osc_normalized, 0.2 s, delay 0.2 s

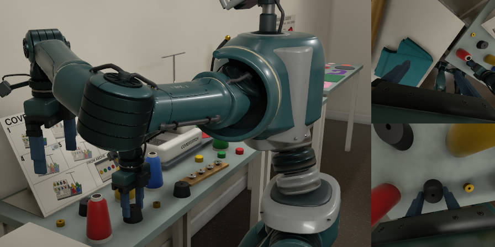R 359 60 32, 0 0 -100, -18 -98 0, 47. L 356 356 297, 0 -1 -100, 17 -99 1, 110. Base. Camera -157 982 599, 35 -89 -30, -93 -36 0

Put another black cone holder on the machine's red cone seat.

[-0.002, -0.021, 0.119, 0.000, 0.000, 0.000, 0.27, 0.000, 0.000, 0.000, 0.000, 0.000, 0.000, -1.00, 0.000, 0.000, 0.000]
